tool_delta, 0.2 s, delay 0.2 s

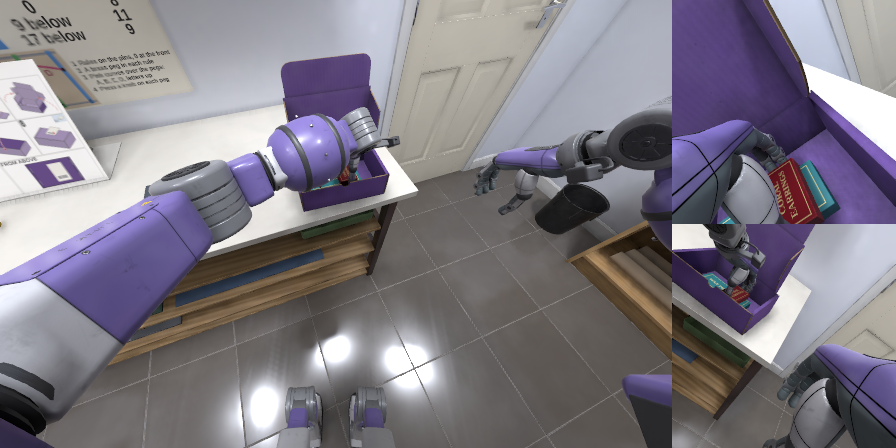R 320 350 299, 3 100 -8, -34 9 94, 44, tips 15 17 124, 21 76 126, 4 76 125, -13 77 122. L 29 453 486, 0 100 0, 28 0 -96, 68, tips 16 -4 124, 24 -87 125, 6 -87 125, -10 -43 56. Base. Head 0 56. Camera 492, 0 83 56, 100 0 0

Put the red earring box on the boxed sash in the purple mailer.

R500500500500500500501t500501501i500500500m500500500 L500500500500500500512t500507500i500492500m500492500r500501503 B500500500
